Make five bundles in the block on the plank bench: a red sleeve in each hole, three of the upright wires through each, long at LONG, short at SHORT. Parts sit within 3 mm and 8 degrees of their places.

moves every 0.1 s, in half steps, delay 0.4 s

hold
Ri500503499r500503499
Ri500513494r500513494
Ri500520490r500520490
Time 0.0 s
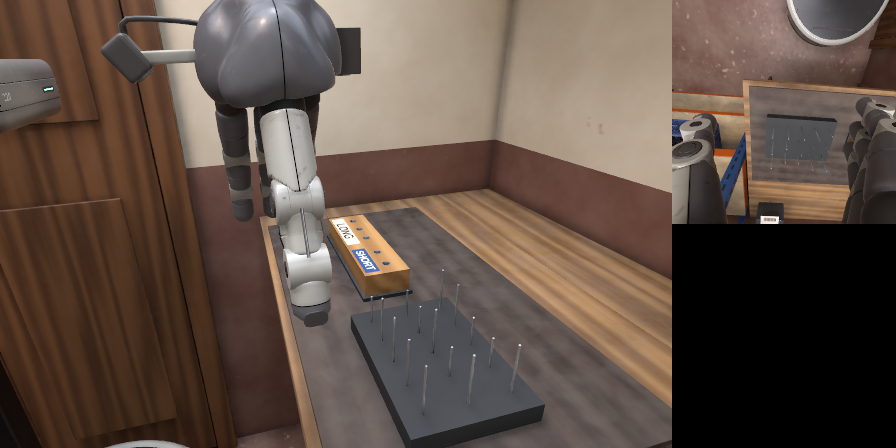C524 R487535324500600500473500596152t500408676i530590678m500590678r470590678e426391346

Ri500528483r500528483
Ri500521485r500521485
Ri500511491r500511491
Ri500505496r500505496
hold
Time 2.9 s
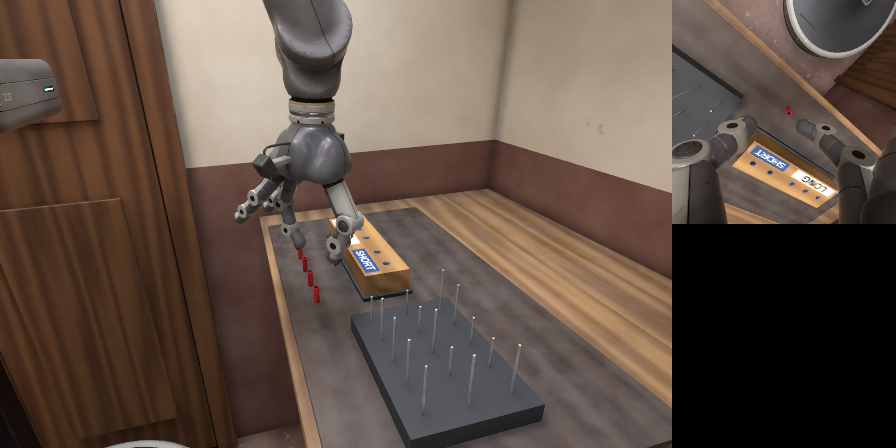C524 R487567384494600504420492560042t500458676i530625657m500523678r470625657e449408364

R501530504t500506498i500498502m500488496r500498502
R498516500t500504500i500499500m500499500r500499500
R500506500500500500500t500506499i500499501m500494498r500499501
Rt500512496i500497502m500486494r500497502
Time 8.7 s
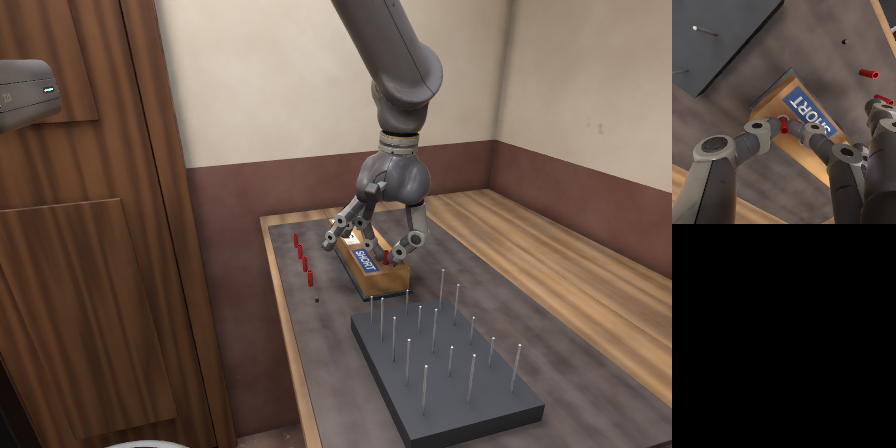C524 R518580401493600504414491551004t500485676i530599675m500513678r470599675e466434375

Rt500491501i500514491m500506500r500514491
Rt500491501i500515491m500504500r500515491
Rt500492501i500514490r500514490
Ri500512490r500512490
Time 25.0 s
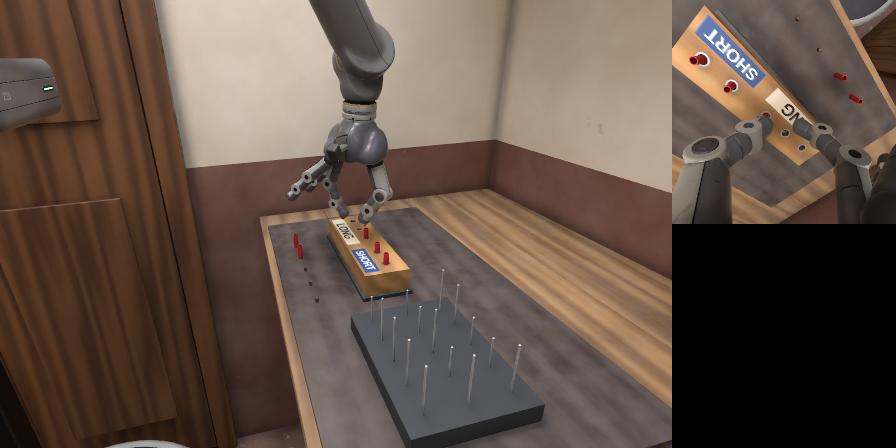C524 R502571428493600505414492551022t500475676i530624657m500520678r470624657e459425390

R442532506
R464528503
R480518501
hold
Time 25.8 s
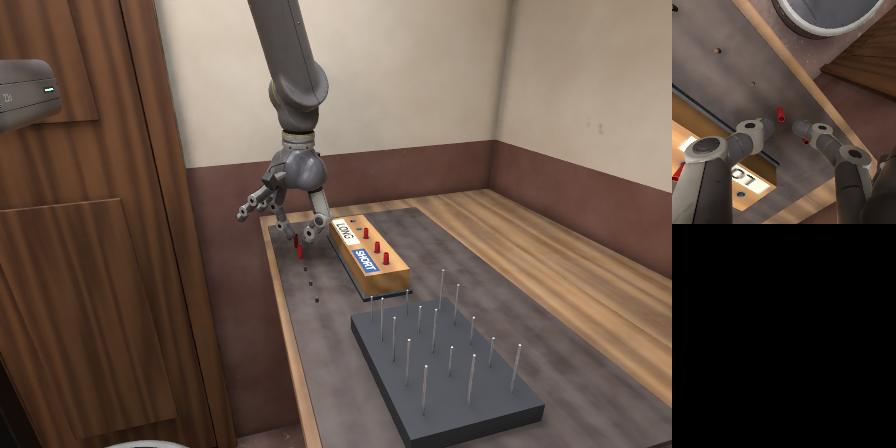C524 R476583431493600504414491551020t500477676i530624657m500520678r470624657e454424399

R500518500
R502522500
R502524500
R500522500
R500518500
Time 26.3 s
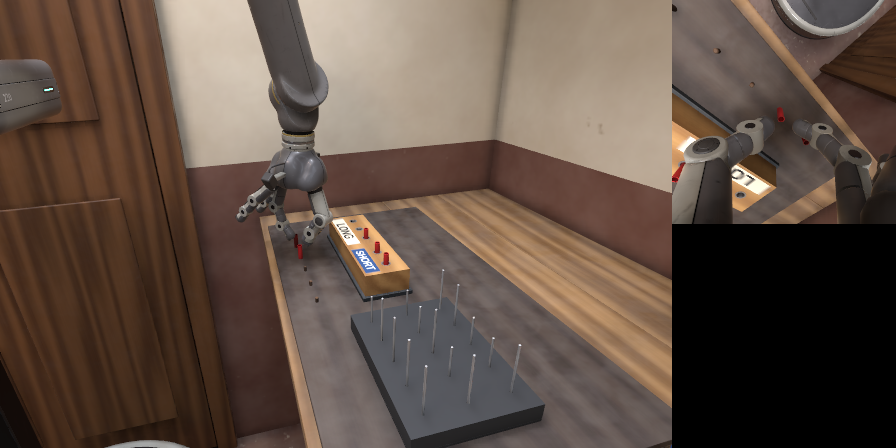C524 R476584431492600504414491551020t500477676i530624657m500520678r470624657e454424399

hold
R500502500
Rt500504500m500496500
Rm500495500
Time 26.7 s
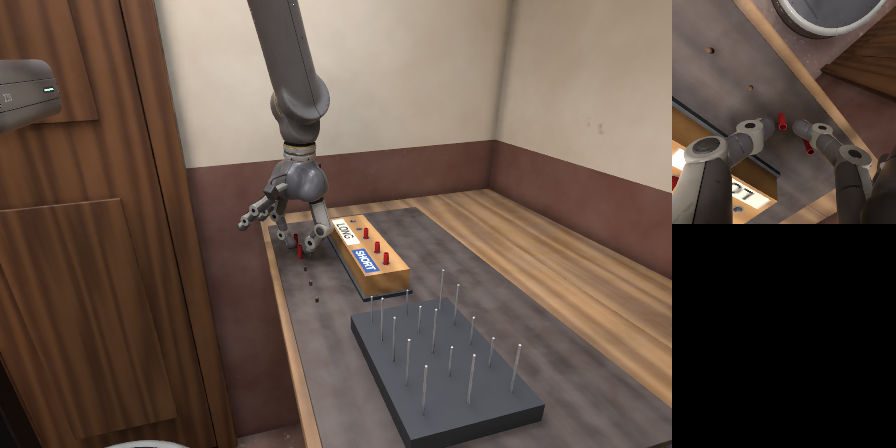C524 R477589431492600504414491551020t500477676i530624657m500520678r470624657e456429400

Rt500505500m500495500
Rt500505500m500495500
Rt500504500m500495500
Rt500504500m500495500
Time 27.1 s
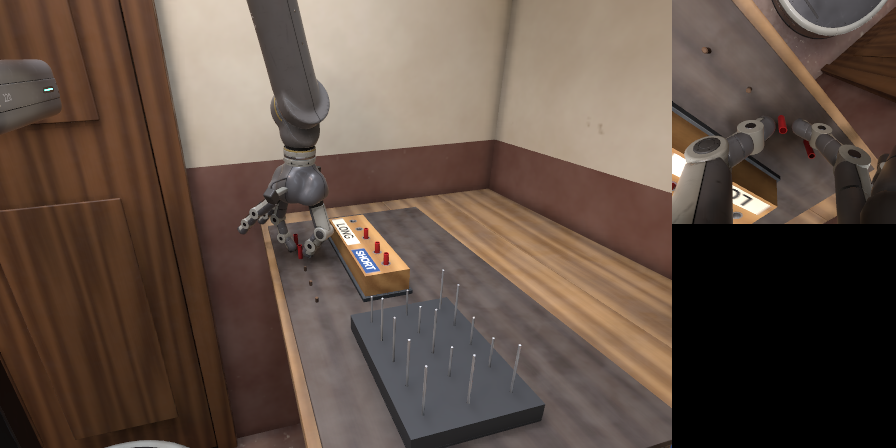C524 R477590431492600504414491551017t500478676i530624657m500519678r470624657e457430401

Rt500499500m500499500
Rt500502499i500499501m500495498r500499501
Rt500505498i500496504m500491496r500494505
Rt500508497i500493506m500489495r500493506
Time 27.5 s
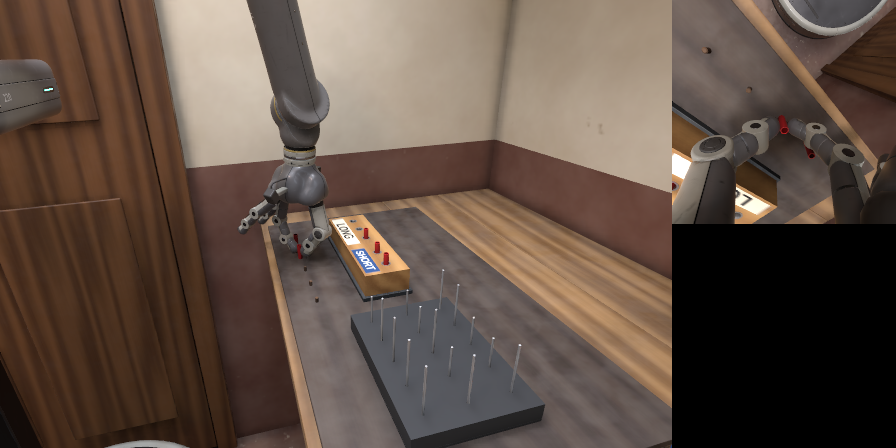C524 R477590431492600504414491551007t500483676i530624657m500514678r470624657e457430401

R500498498i500492506r500492506
R500492498t500508497i500492506m500490496r500492506
R500482500i500492506r500492506
R500468500i500492505r500492505
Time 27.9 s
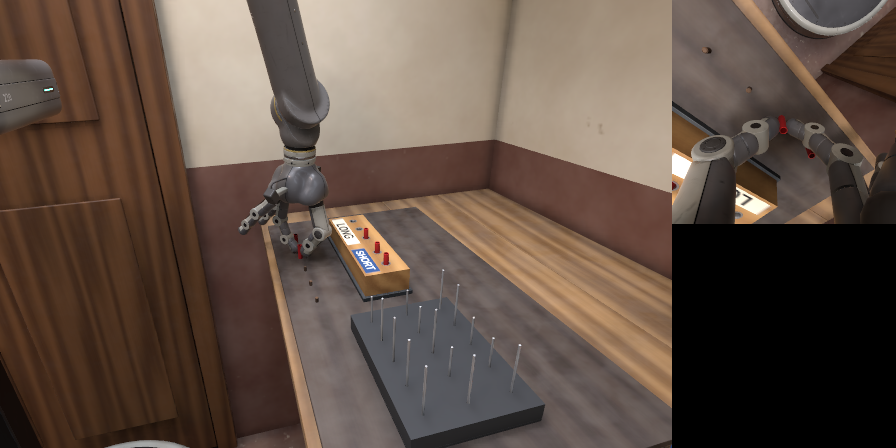C524 R477590431492600504414491551005t500483676i530623658m500512678r470623658e457430401

R506456501i500492505r500492505
R531448508i500492505r500492505
R558448514i500492505r500492505
R579464520i500492505r500492504
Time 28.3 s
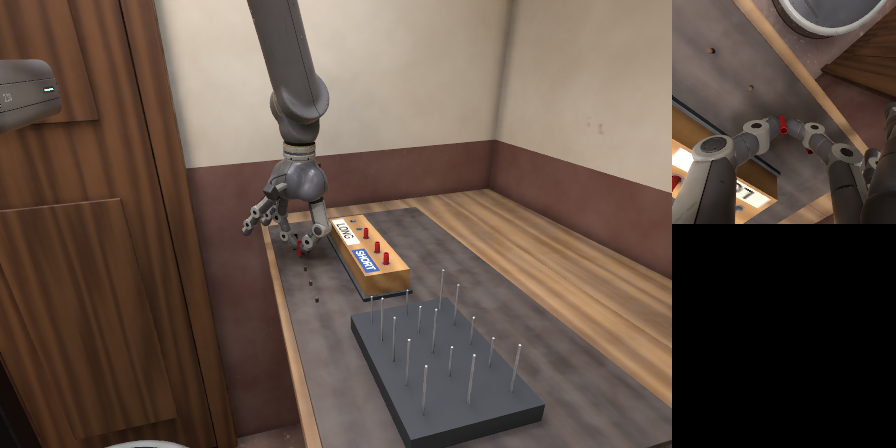C524 R477587430493600504414491551004t500484675i530612666m500512678r470612667e456428400

R590482522i500492504r500494503e516524500
R590494522r500495502
R582500523
R560506514i500498501r500497501
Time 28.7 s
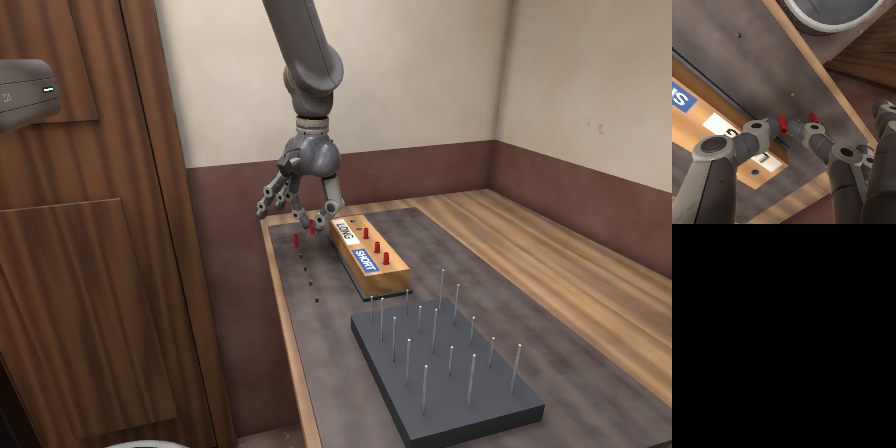C524 R483577432493600504414492551004t500484675i530604672m500512678r470603672e454422397

R538508509
R517506504
hold
hold
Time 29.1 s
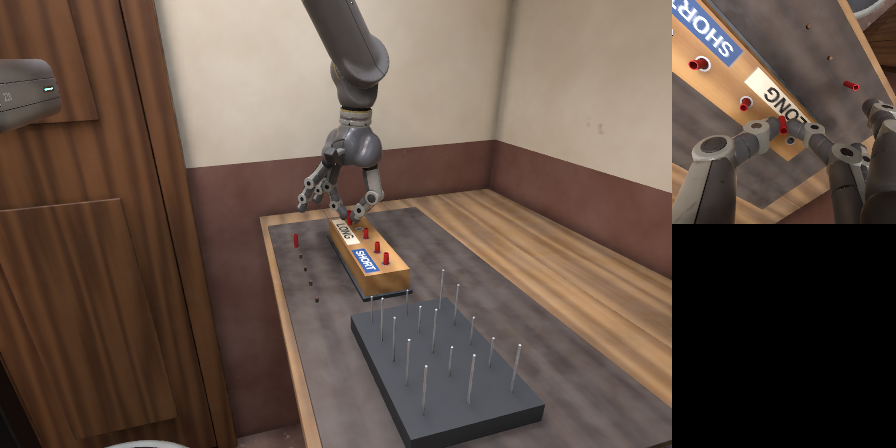C524 R504575438492600504414491551004t500484675i530596676m500512678r470596676e459429397

R500504500
R500510500
R500512500
R500512500
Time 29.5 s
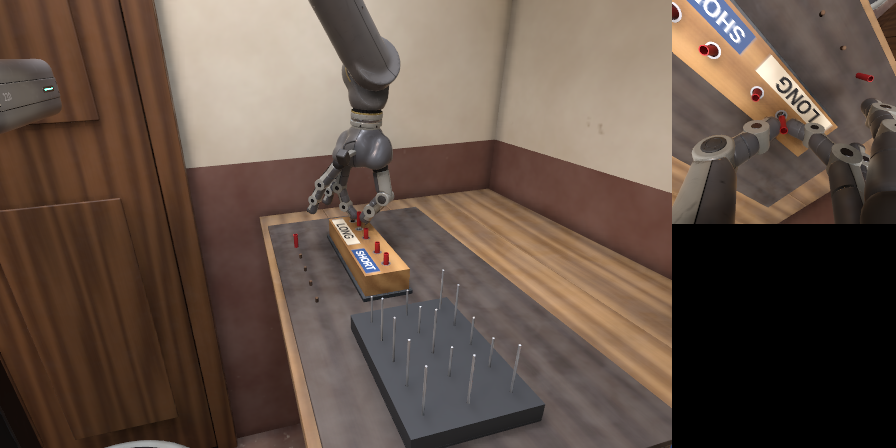C524 R508576438492600504414491551004t500484675i530595676m500512678r470595676e460433397

R500512500
R500510500
R500506500
hold
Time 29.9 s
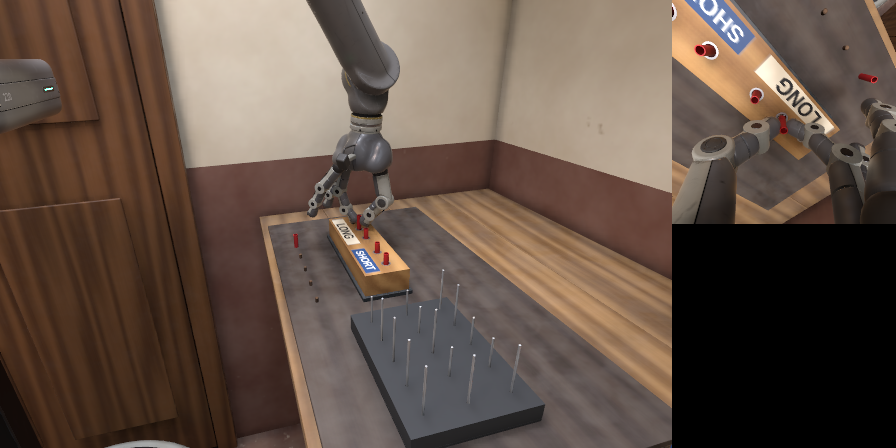C524 R508578438492600504414491551004t500484675i530595676m500512678r470595676e461434397

hold
Rt500503499m500495498
Rt500499500m500499500
Rt500498500m500501500
Rt500497500m500502500
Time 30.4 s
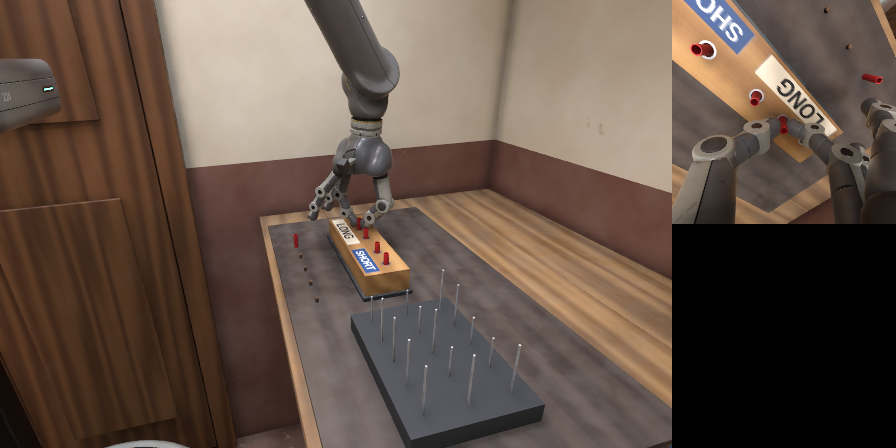C524 R508580438493600504414491551004t500485675i530595676m500512678r470595676e461436398

Rt500495500m500503499
Rt500493501i500508496m500506500r500509496
R500502498t500491501i500517491m500506500r500519490
Rt500491501i500522486m500504500r500520488
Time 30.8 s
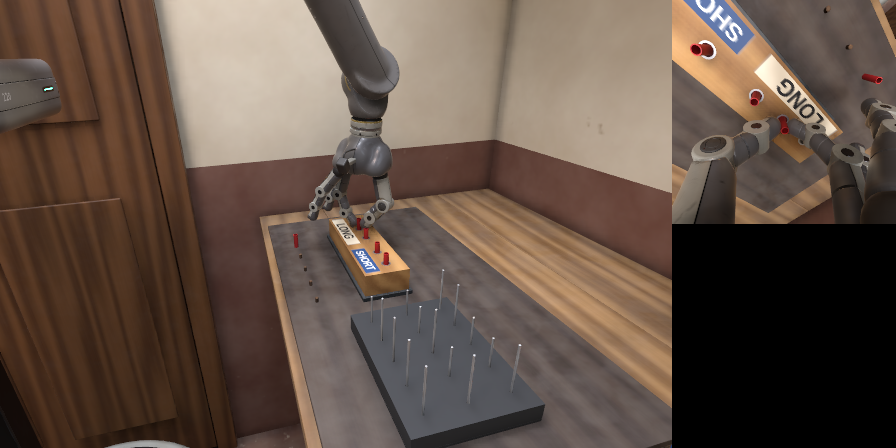C524 R508580439493600504414491551006t500484675i530595676m500513678r470595676e461436398

Rt500492502r500516489
Rt500493502i500513490r500512490
Rt500493502i500508493r500509493
Ri500506495
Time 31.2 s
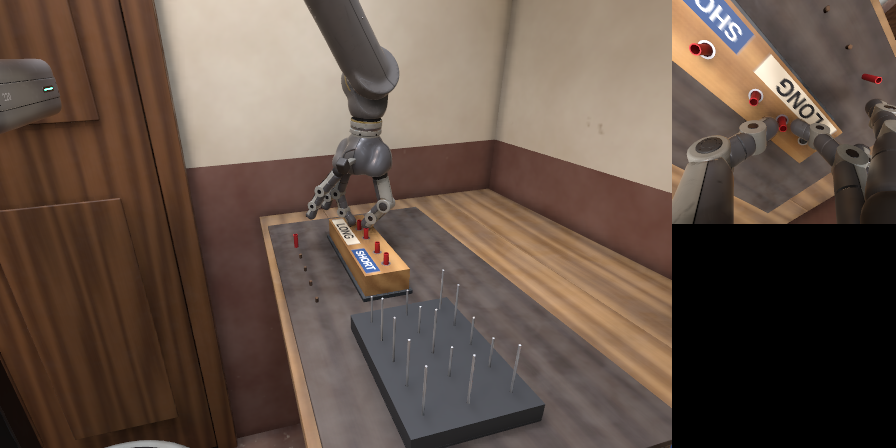C524 R508580439493600504414491551015t500480675i530603673m500519678r470603672e461436398

R500496498t500494502r500503498
R500482498
R490466501t500499501
R473450506t500504499
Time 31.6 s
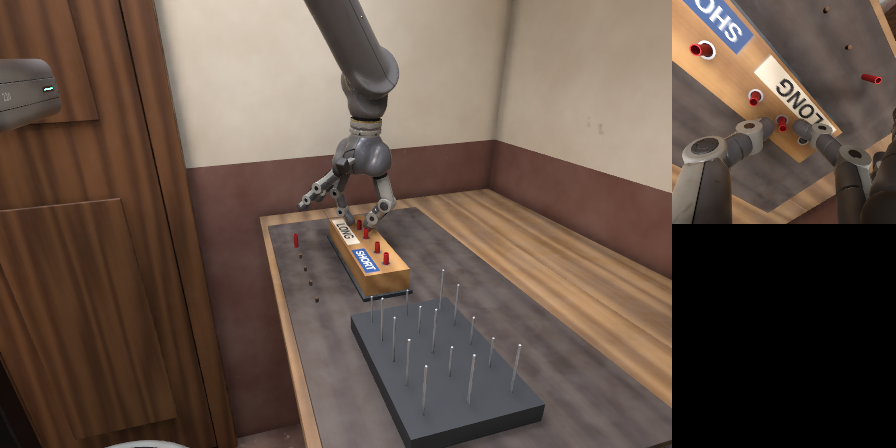C524 R508580439493600504414491551020t500477675i530620660m500520678r470620661e461436398

R447462509t500505499
R425492514t500505499
R415518515
R415530514
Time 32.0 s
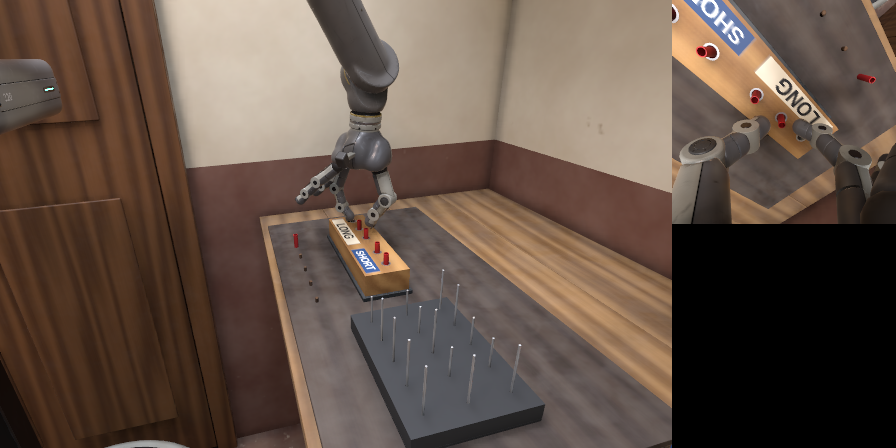C524 R507576438493600504414491551025t500472677i530625657m500520678r470625657e460432397

R419536513
R425538512
R441534510
R463526507
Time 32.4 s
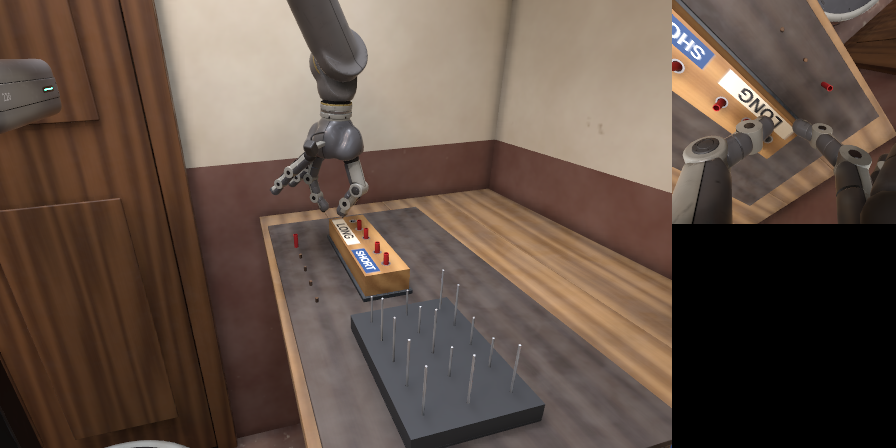C524 R492573441493600504414492551021t500476676i530625657m500520678r470625657e454424399

R480516503
hold
hold
hold
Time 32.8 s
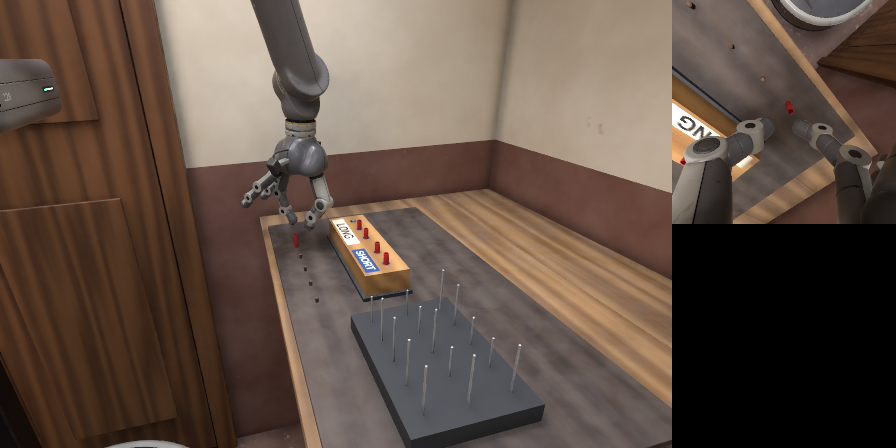C524 R476581444493600504414492551020t500477676i530625657m500520678r470625657e452424406

R500508500
R500518498
R502522498
R502522500
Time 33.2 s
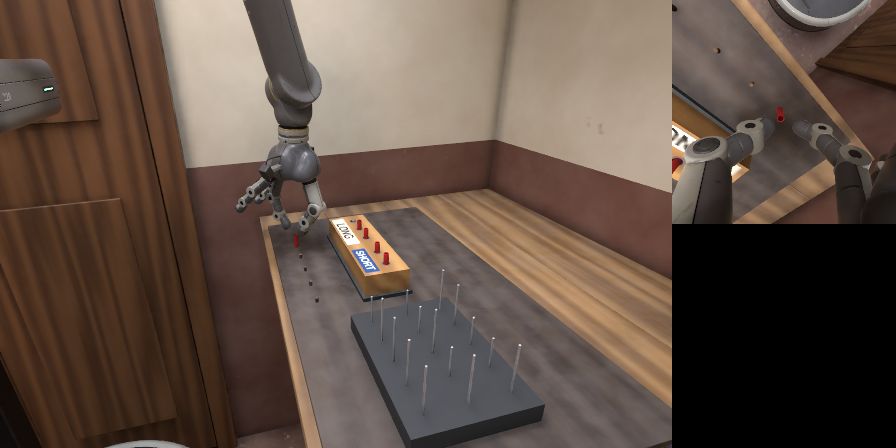C524 R473583444493600504414491551020t500477676i530625657m500520678r470625657e451425407

R500522500
R500518500
R500510500
hold
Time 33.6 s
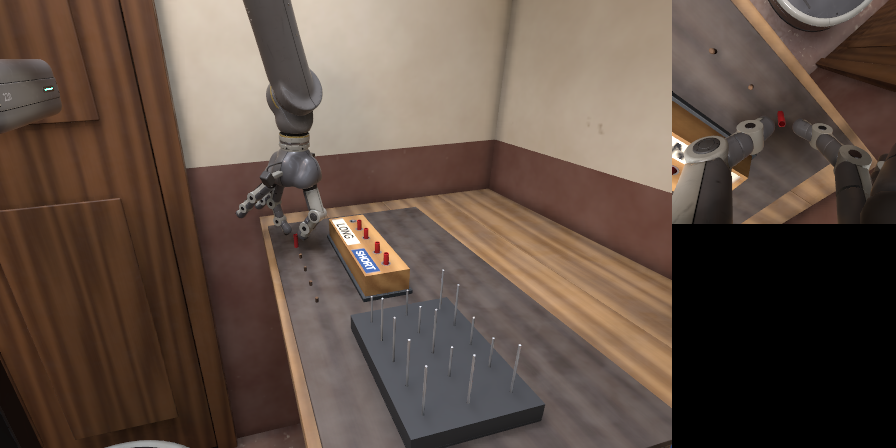C524 R473587444492600504414491551020t500477676i530625657m500520678r470625657e453428408

hold
Rt500504500m500496500
Rt500505500
Rm500495500
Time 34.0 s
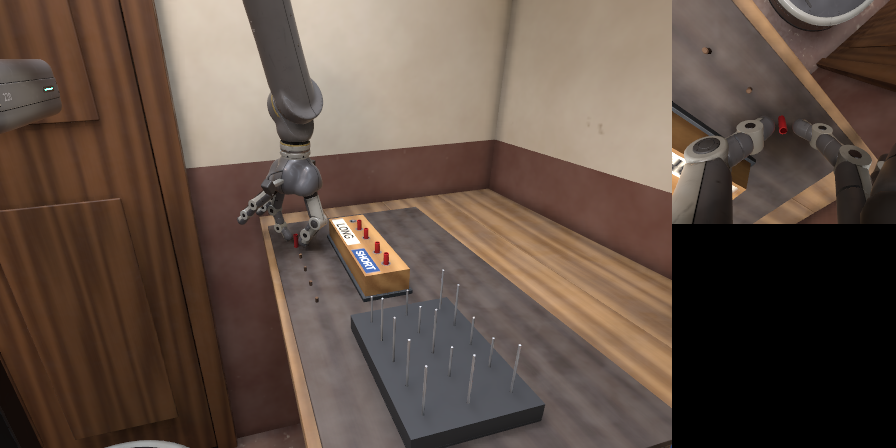C524 R473590444492600504414491551020t500477676i530625657m500520678r470625657e454431409

Rt500505500m500495500
Rt500505500m500495500
Rt500505500m500495500
Rt500501500m500499500
Rt500502499i500498502m500495498r500499501
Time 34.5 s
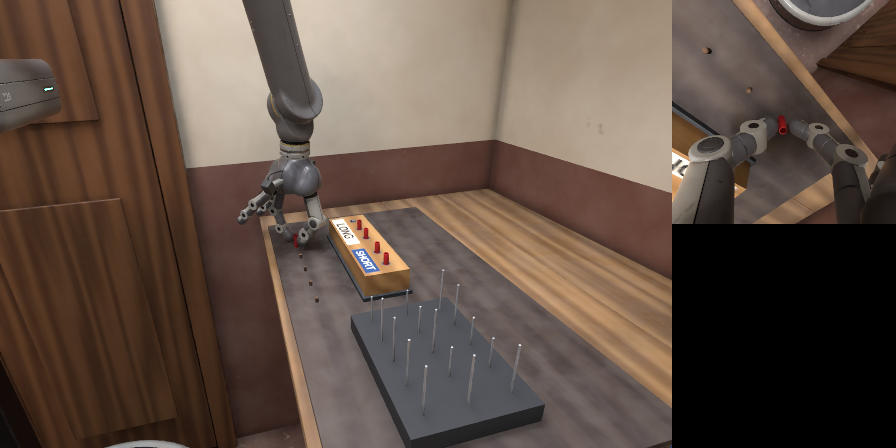C524 R473590444492600504414491551011t500481676i530625657m500516678r470625657e454431409

Rt500505497i500494505m500490495r500496504
Rt500507497i500493506m500488495r500491507
Ri500492506r500491507
R500492500t500507497i500492506r500492506e493492505
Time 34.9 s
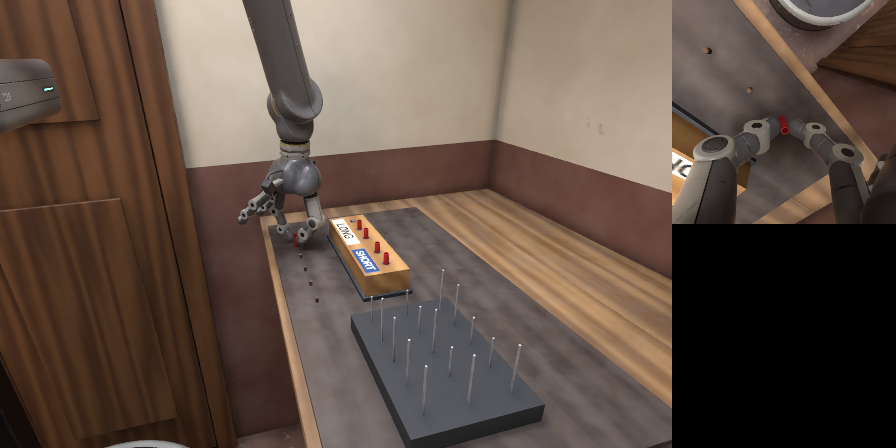C524 R473590444492600504414491551006t500484676i530625657m500514679r470625657e454431409

R500482500i500492506r500492506
R500468500i500492505r500492505
R508456501i500492505r500492505
R533448506i500492505r500492505
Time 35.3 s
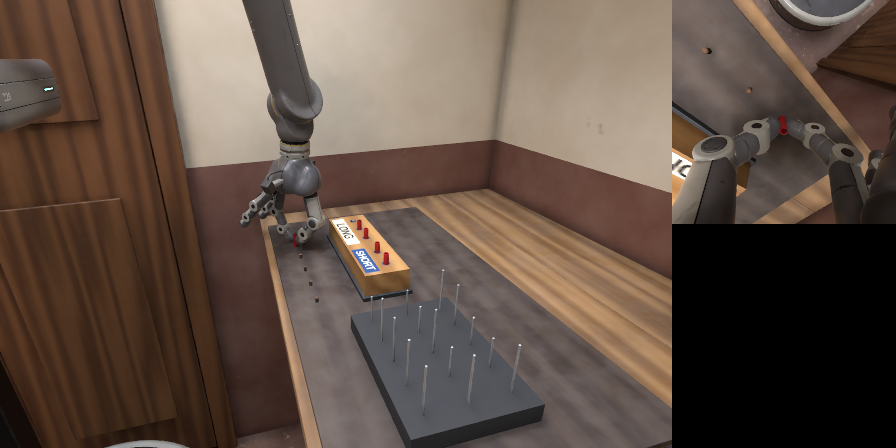C524 R473590444492600504414491551004t500484676i530616663m500512677r470616664e454431409

R558448510i500492505r500492505
R581462513i500492504
R593480514i500493503r500497501
R591494514
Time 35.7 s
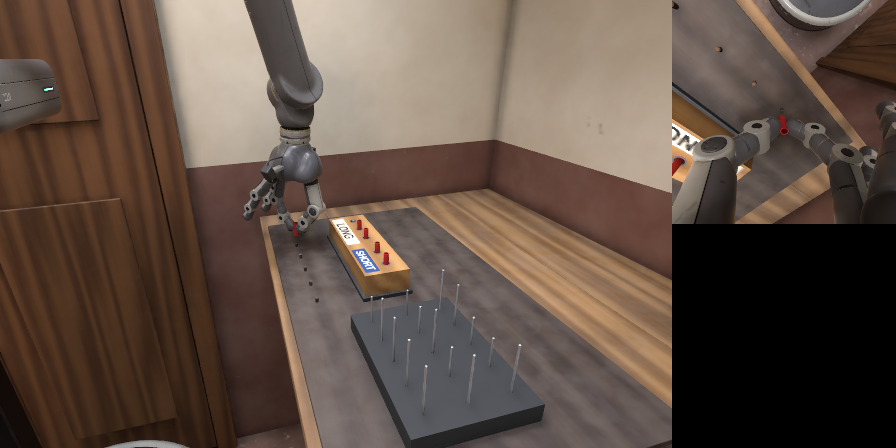C524 R475582444493600505414491551004t500485675i530607670m500512678r470606671e451426408

R583500515i500496502r500499500
R562506510r500497501
R537510505r500496502
R516506502
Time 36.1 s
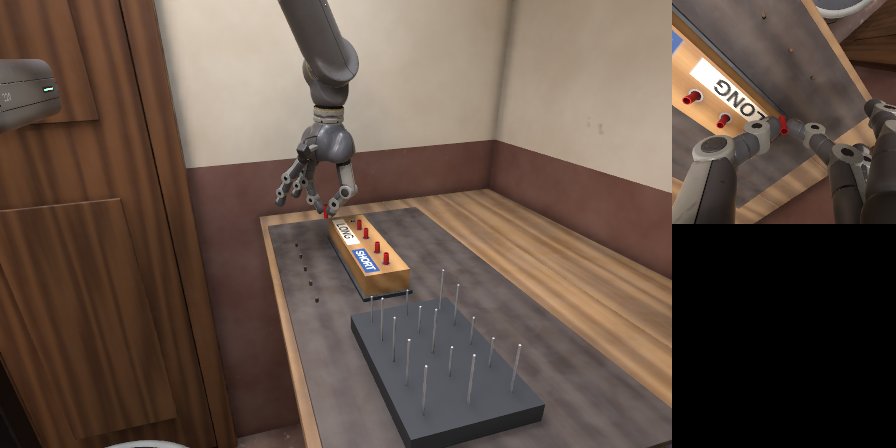C524 R493575447492600504414491551004t500485675i530597675m500512678r470599675e454426403

hold
R500500500
hold
hold
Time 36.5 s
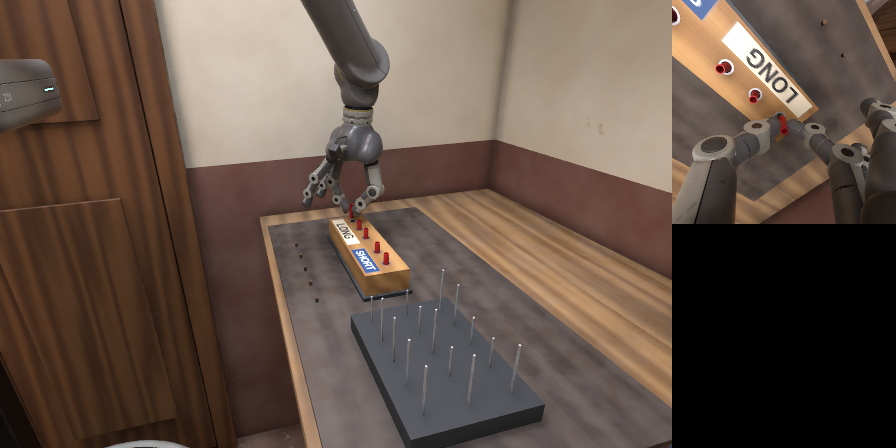C524 R505576449492600504414491551004t500485675i530594676m500512678r470596676e459435403

R500504500
R500508500
R500512500
R500512500
R500512500
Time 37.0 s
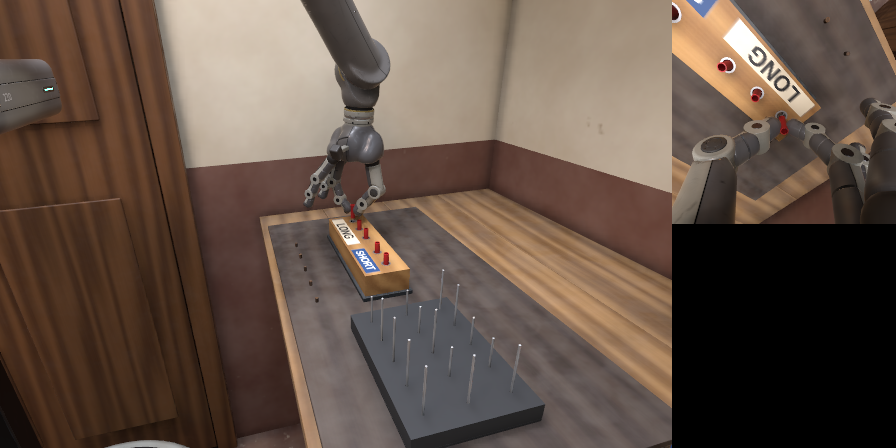C524 R505577449492600504414491551004t500485675i530594677m500512678r470595676e459435403

R500510500
R500506500
hold
hold
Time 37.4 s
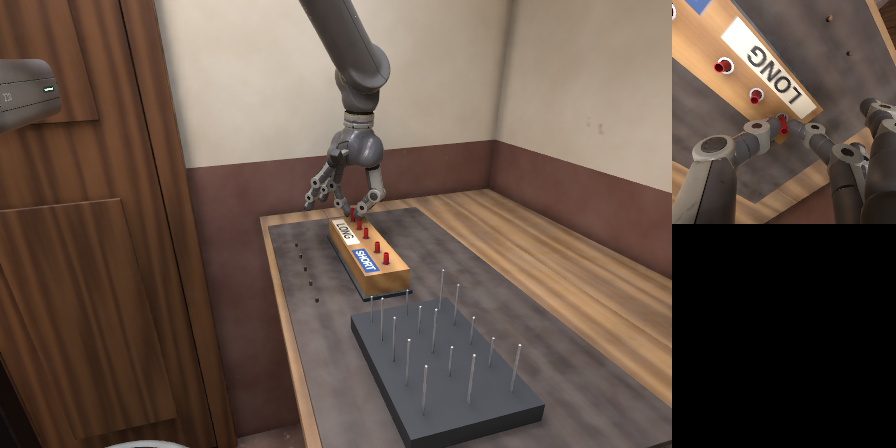C524 R505579449492600504414491551004t500485675i530594677m500512678r470595676e459437403

Rt500503499m500494498
Rt500499500m500499500
Rt500498500m500501500
Rt500497500m500502500
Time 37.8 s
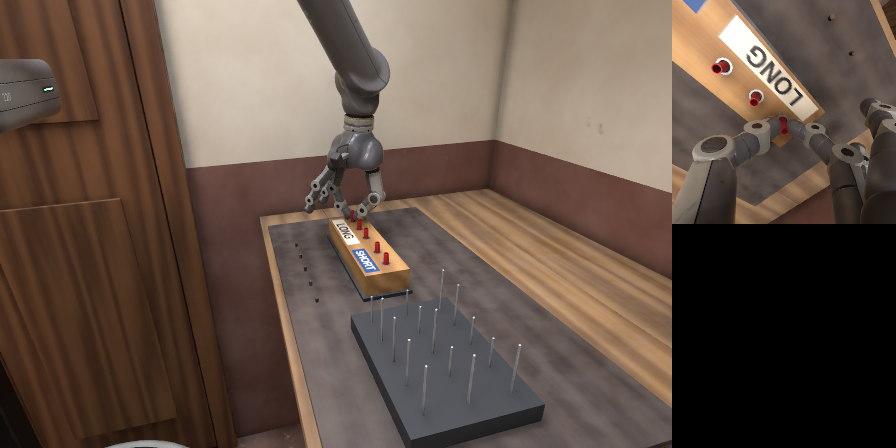C524 R505580449493600504414491551004t500485675i530594677m500512678r470595676e460438404

Rt500496500m500503499
Rt500493501i500509496m500506500r500508496
Rt500492501i500519490r500517491
Rt500491501i500519489r500520487
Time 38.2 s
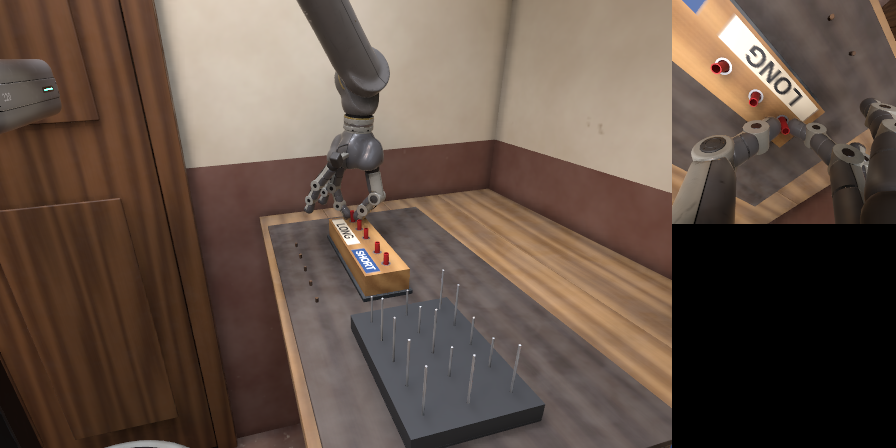C524 R505580449493600504414491551007t500484675i530594677m500514678r470595676e460438404

Rt500492502i500515490r500519487
Rt500493502i500512491
Rt500494502i500510492r500508493
Rt500494502i500507494r500504497
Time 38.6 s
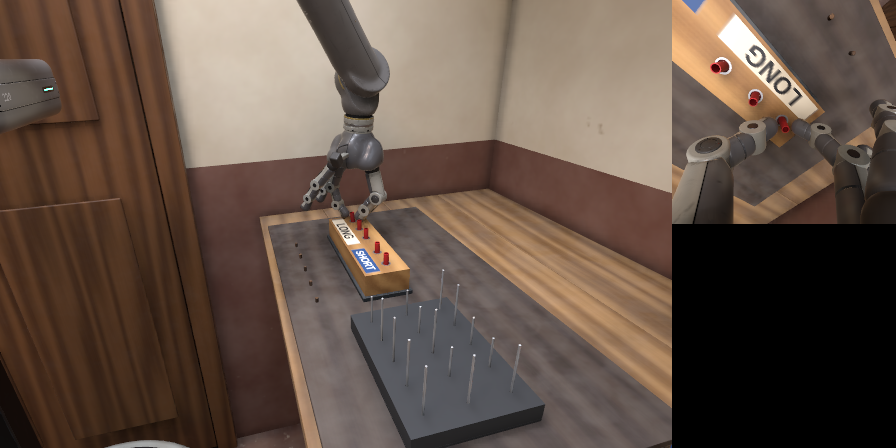C524 R505580449493600504414491551016t500480675i530607670m500520678r470607671e460438404

R502494498500502500500t500494502r500504496
R501476496500508500500r500504496
R503462475500512500500t500500501i500502498r500502498
R504456441500514500500t500504500e491452465
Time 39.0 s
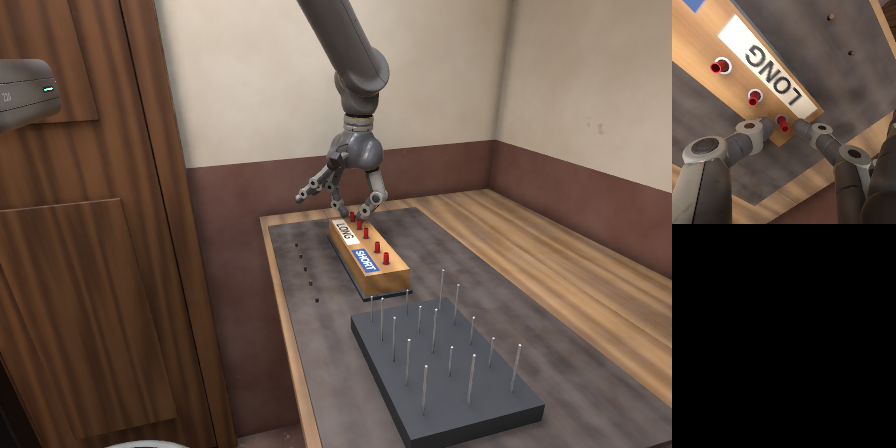C524 R505580450493600504414491551020t500477675i530621660m500520678r470622660e460438404

R508464412502516502500t500507499m500497500e495452450
R510478396502518502500t500504498i500502498m500497499e502464439
R511490389500518502500t500506498i500500499m500492498r500497503
R512492391500520502500t500502499i500502498m500498499r500500501
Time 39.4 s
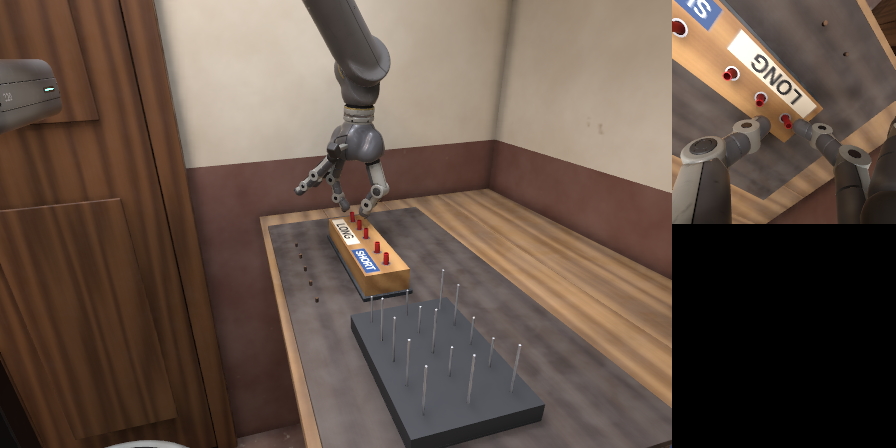C524 R505575447493600505417492555025t500472677i530623658m500520678r470625657e458433402

R512492391500522502500t500504499i500502499m500495498r500497502
R512492391500522500500t500501501i500505496m500502501r500501499
R509494390500522502500t500501500i500503497m500499500r500501499
R512492391500522502500t500503499i500498502m500495499r500501499
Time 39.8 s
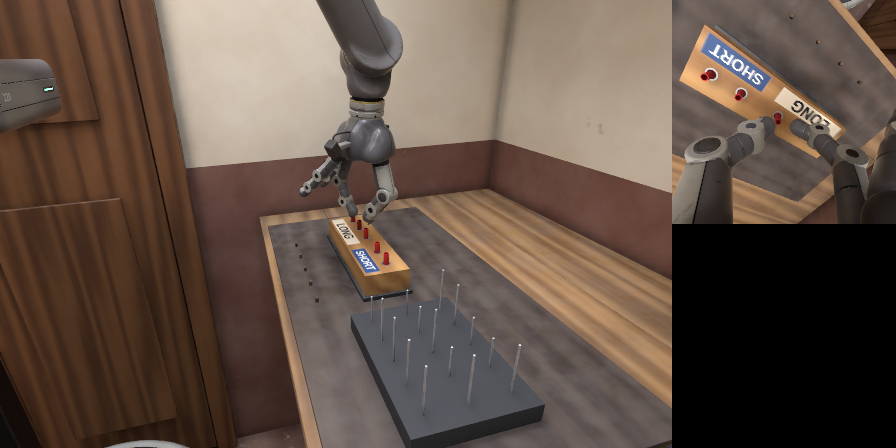C524 R508570422493600507426491567013t500479675i530620661m500515677r470624658e458424389

R512492391500522500500t500500501i500501499m500502501r500504496
R512492391500522500500e494492444
R510494392500522502500t500499501e495496446
R512494391500522502500i500503497e494498444
